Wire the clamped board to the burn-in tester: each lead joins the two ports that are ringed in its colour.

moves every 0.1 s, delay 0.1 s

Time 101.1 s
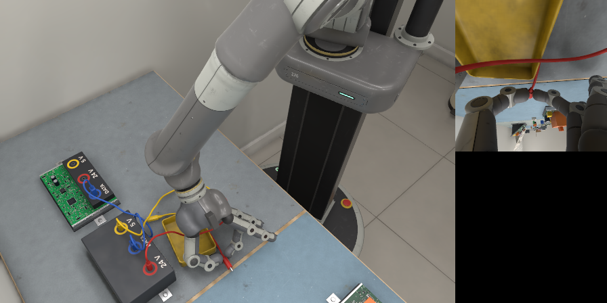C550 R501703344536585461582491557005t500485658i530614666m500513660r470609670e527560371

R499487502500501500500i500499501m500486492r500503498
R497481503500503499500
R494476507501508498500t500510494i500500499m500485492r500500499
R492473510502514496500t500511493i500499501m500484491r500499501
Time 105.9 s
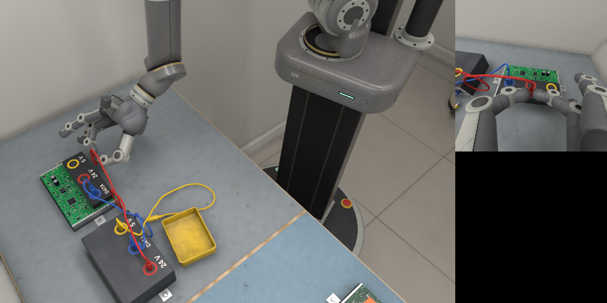C550 R421689403437556446432494573004t500485658i530593677m500513661r470592677e484553431

R492502493499498501500
R486504489499497501500
R483505488499496502500
R486508489500496502500
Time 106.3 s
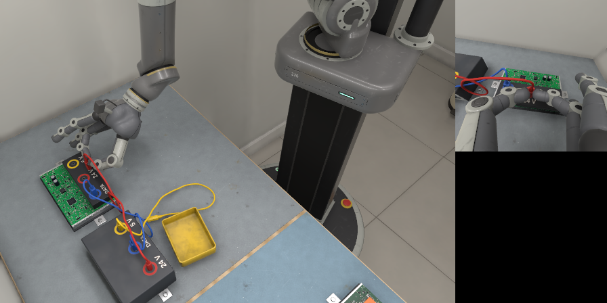C550 R416690398438554443429494570004t500485658i530594677m500513661r470593676e481557431

R490511493500498501500t500513491m500482489r500501500
R495511497t500512492m500483490
R499510500
hold
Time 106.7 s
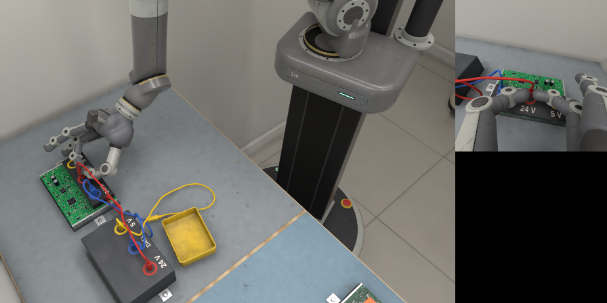C550 R413694396439553442428493569004t500485658i530594677m500513661r470595676e479561430

hold
R500501500t500514490m500480487
Rt500516488m500476484
Rt500519486i500501499m500472480
R500504500t500521484m500469477
R500507500t500522482m500466473
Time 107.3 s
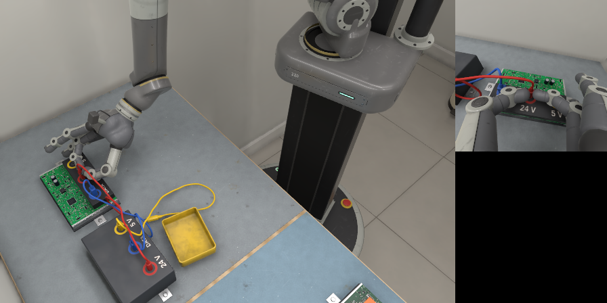C550 R413695396439553442428493569004t500485658i530594677m500513661r470595676e478562430

R500509501
R499509500500500500500
R499508500t500522483
R499507500
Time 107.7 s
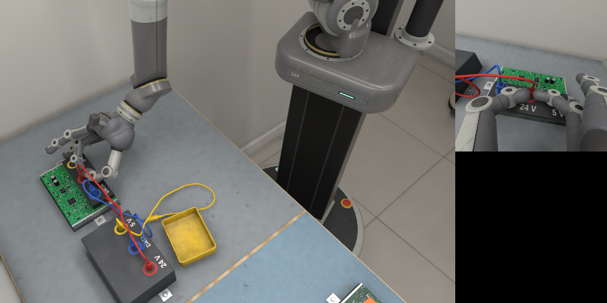C550 R413697397438553441428493569004t500486657i530595676m500514661r470595676e477565431

hold
Rt500521485m500465471
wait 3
R500503500t500511493m500480488
R500500500t500501500m500499500
Rt500498500m500501500
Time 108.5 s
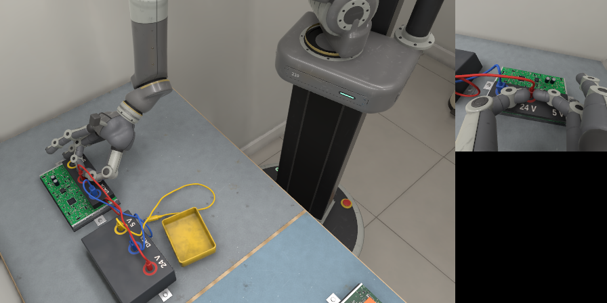C550 R413697397439553442428493569004t500486658i530595676m500513662r470595676e477564431

Rt500497500m500503500
Rt500496500m500505500
Rt500492500i500509496m500508500r500509496
Ri500516491m500506499r500517491
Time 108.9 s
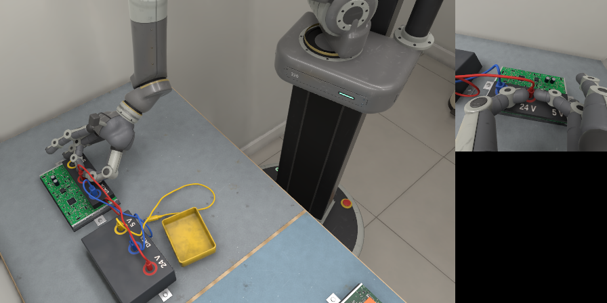C550 R413697397439553442428493569011t500483658i530595676m500517662r470595676e477564431

Ri500517490m500503499r500517490
Rt500498500i500516490r500516489
R502498501t500494500i500512492m500505499r500514490
R506495504i500510492r500511492e503495499
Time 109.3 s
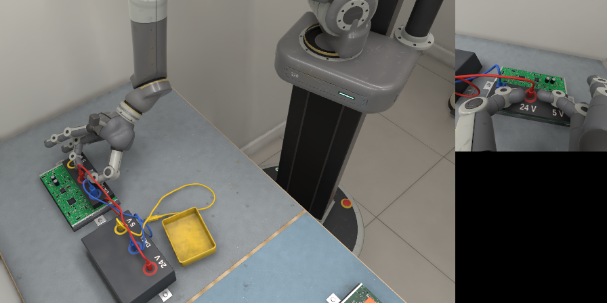C550 R413697397439553442428493569021t500477657i530616664m500521661r470616664e477564431

R513492509500499500500i500506495e505491501
R523488514501498500500i500504496m500502500r500502498
R535486516504496499500i500502498
R547487512507492498500r500502498
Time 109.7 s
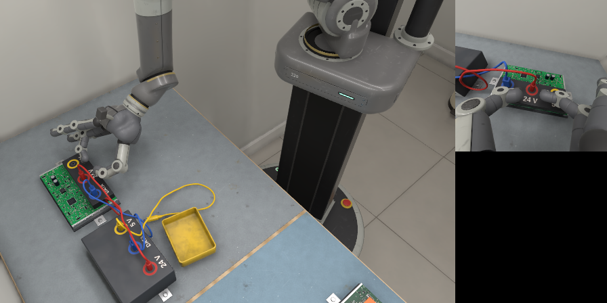C550 R421693401440554441427492567031t500472657i530623658m500526660r470623659e481557432

R555491503511490496500r500503497
R558498492515490492500e531469472
R557505482517494489500e535472461
R553511474514501488500e533480458
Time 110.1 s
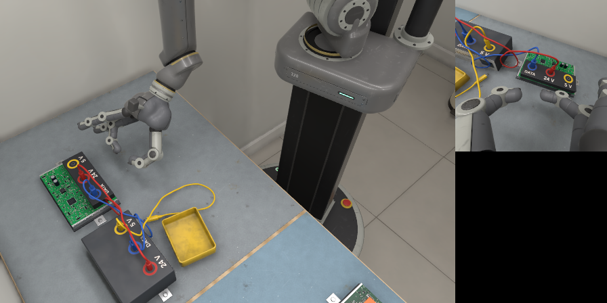C550 R445690402452569445418487555031t500471657i530624657m500526660r470622659e493545423

R545517472510505490500
R533522473506505493500r500504496
R521522479503503496500
R509518487
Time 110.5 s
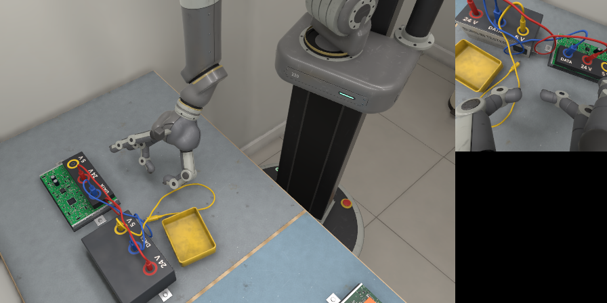C550 R463698391459581458420490559031t500471658i530624657m500526660r470622659e500546408

R502511494
R500505498
hold
hold
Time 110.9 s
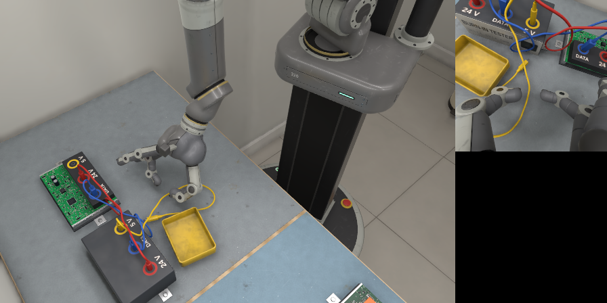C550 R464703388459581458420490559031t500471658i530624657m500526660r470622659e498548406

hold
R499505500t500503500m500497500r500503498
R499511500500500499500t500503499i500500501m500496498r500502498
R499514500t500510496i500496504m500485493r500499501
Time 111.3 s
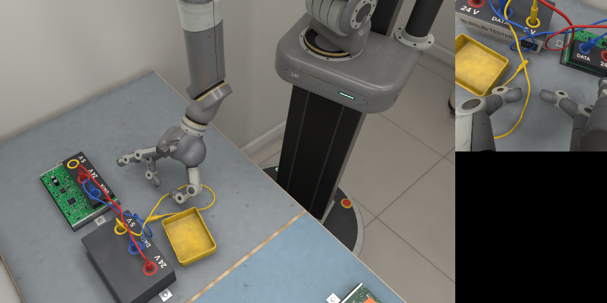C550 R464704388459581458420490559029t500473657i530624657m500525660r470623658e498549405

R499514500t500501500i500500501m500497499r500501499
R501511500t500508497i500496503m500488495r500496503
R500508501t500498502i500502498m500506504r500501499e497508493
R497504506500499500500i500503497m500506504e497505499
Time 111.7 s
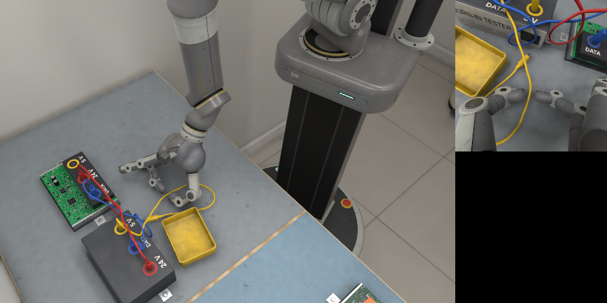C550 R463709388460581458420491559012t500479656i530620661m500514655r470621660e494555404

R495502512500498500500i500505496r500504496e492503509
R492502523500496499500i500505496r500504496e487502520
R489502530500495499500t500499501e485503524
R489502532500495499500e485504526
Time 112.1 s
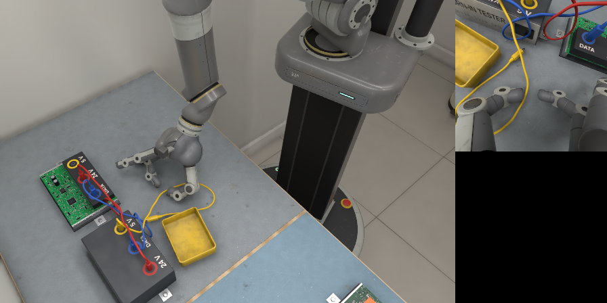C550 R461710394462582457417490555023t500476657i530624658m500522660r470622660e492556406

R489502532500495500500r500505495e485505525
R488502533500495500500t500500501r500505495e486505524
R488502533500495500500r500505494e487506524
R489502533500495500500t500501501r500505494e489506523
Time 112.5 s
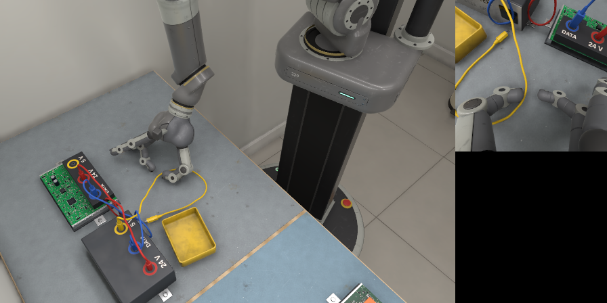C550 R456710409466581453412490547024t500475658i530623658m500522660r470623659e485557419

R488502533500495500500r500505494e490506522
R488502532500494500500r500505494e490507521
R488502531500495500500t500501501r500505493
R491503526501496500500r500505493
